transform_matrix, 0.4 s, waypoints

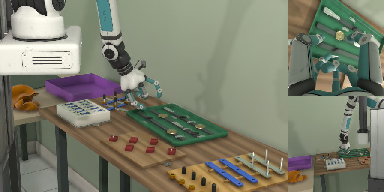R 400 459 73, 50 8 -86, -7 -99 -13, 52, tips 0 -60 147, 56 -18 146, -12 -17 93, -13 18 147, -21 -7 147. Camera 193 -1296 634, 11 95 -29, 99 -11 1
matrix: 0.865 -0.068 0.497 0.400 -0.121 -0.990 0.076 0.459 0.486 -0.126 -0.865 0.073; gripper: 0.052; thumb: 0.000 -0.060 0.147; index: 0.056 -0.018 0.146; middle: -0.012 -0.017 0.093; ring: -0.013 0.018 0.147; little: -0.021 -0.007 0.147

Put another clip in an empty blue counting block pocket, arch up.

matrix: 0.825 -0.220 0.520 0.548 -0.268 -0.963 0.017 0.405 0.497 -0.153 -0.854 0.055; index: 0.057 -0.019 0.147; middle: -0.012 -0.017 0.094; little: -0.022 -0.007 0.147
